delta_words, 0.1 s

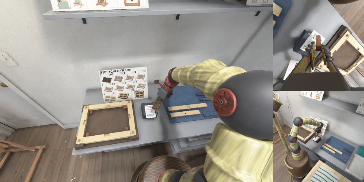R 135 633 419, -30 95 -10, -64 -28 -72, 19. Base. Camera 1615, 0 75 66, 100 0 0

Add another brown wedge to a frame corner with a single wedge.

R left 62 down 4 near 26 tipnear 2 ccw 11 tipright 7 close 19 B500500500
